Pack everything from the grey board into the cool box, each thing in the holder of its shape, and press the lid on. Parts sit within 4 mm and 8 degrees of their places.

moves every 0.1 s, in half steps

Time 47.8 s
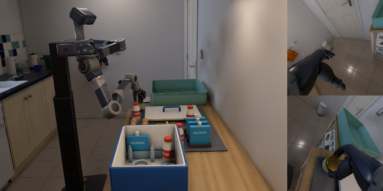C516 R483640690500600500542500591051t515512624i524578626m506578626r490540566l478539559e447621601 L399589833500600500442500418096t515512623i521394624m504394625r487393622l472396602e447540780

Rt500506499i500498499m500497499
Rt501519498i499494499m500494498r500500497l501500498
Rt502530494i499489498m500489496
R497496497t502530494i499487498m499487496r500500497l501501497
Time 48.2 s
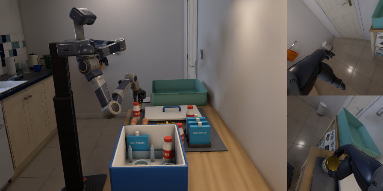C516 R483640690500600499542500591048t515514624i524577625m506577625r490540564l479539558e447621601 L399589833500600500442500418096t515512623i521394624m504394625r487393622l472396602e447540780

R499486498t502530493i499485497m499485496r500500497
R499472498i498484497r500500497l501500498
R497450497r500500497l500500498
R497428497m500485496r500500497l500500498
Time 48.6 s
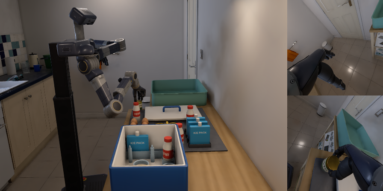C516 R483634690500600500542500591047t515515624i524577625m506576625r490540561l479540555e450619601 L399589833500600500442500418096t515512623i521394624m504394625r487393622l472396602e447540780

R499412498e568456508
R499404498r500501497l500501498e574448512
R499402498e571446518
R496404498e566444522
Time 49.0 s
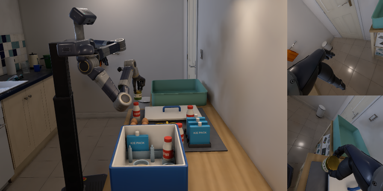C516 R483614690501600500542500591047t515515624i524577625m506576625r490541558l478541553e465609604 L399589833500600500442500418096t515512623i521394624m504394625r487393622l472396602e447540780

R496408498r500501499l500501498e559442523
R499416498e551444522
R499438498e536456517
R497460497r500501499
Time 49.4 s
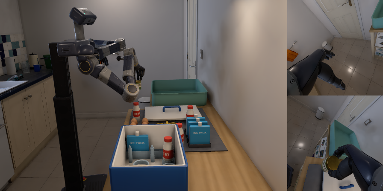C516 R483597690501600500542500591047t515515624i524577625m506576625r490542557l478542551e476597609 L399589833500600500442500418096t515512623i521394624m504394625r487393622l472396602e447540780

R497480497
hold
hold
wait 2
Le504518502
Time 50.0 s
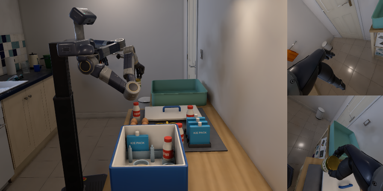C516 R482595690500600499542500591047t515515624i524577625m506576625r490542556l478542551e477595609 L399589833500600500442500418096t515512623i521394624m504394625r487393622l472396602e447540780

Le502532506
Le502546509
hold
hold
